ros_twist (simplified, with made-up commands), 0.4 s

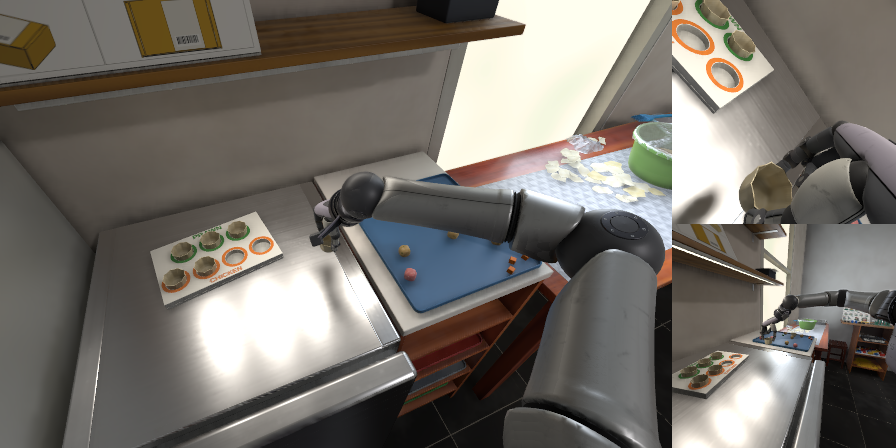R 544 -187 79, -1 0 -100, 99 15 -1, 24, tips 13 12 105, 12 61 105, 5 36 59, -8 34 52. Base. Camera 126 -33 563, 66 -27 -71, -38 -92 0

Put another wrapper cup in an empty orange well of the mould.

twist: {linear: {x: 0.096, y: 0.218, z: -0.002}, angular: {x: 0.01, y: -0.02, z: 0.02}}
gripper: {position: 0.009}
thumb: {thumb_x: 0.000, thumb_y: 0.000, thumb_z: 0.000}
index: {index_x: 0.000, index_y: 0.000, index_z: 0.000}
middle: {middle_x: 0.000, middle_y: 0.000, middle_z: 0.000}
ring: {ring_x: 0.000, ring_y: 0.000, ring_z: 0.000}
cmd_vel: {linear: {x: 0.000, y: 0.000}, angular: {z: 0.000}}
